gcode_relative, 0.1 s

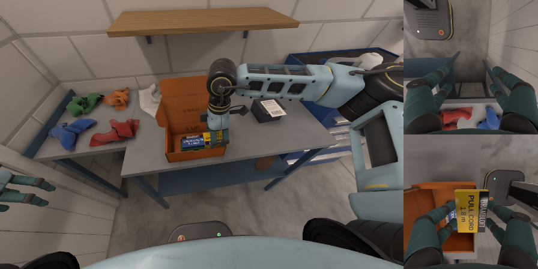R 408 -86 130, 0 -1 -100, -100 -5 0, 49, tips 19 -31 131, 19 34 131, -19 34 131, -19 -31 131. L 260 438 136, 0 0 -100, -3 100 0, 74, tips 19 45 131, 19 -45 131, -19 -44 131, -19 45 131. Base. Head -6 52. Camera 127 -7 514, 61 -7 -79, -10 -99 0

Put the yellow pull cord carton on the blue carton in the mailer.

T1 G91 G1 X8.9 Y16.4 Z-1.7 A0.0 B0.0 C0.0 S34.1
T2 G91 G1 X0.0 Y0.0 Z0.0 A0.0 B0.0 C0.0 S73.3
